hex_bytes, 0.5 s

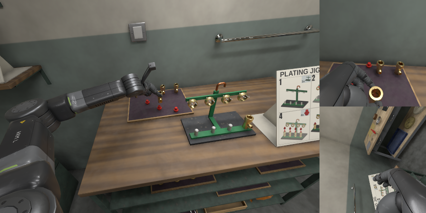R 411 -23 74, 16 -10 98, 90 43 -10, 96, tips 15 -12 123, 21 106 124, 4 106 125, -13 107 122, -28 104 102. L -28 372 589, 62 74 27, 39 0 -92, 14, tips 15 -25 124, 15 -65 126, 6 -45 63, -10 -42 56, -22 -41 51. Base. Head 33 32. Camera 1315, -4 61 79, 100 6 0

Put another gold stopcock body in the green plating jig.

8028027FA8008008000008008008008008008008008008008008008008008008008A1E107C8800800800FEC800800800800800800800800800800800800800800800800800800800800
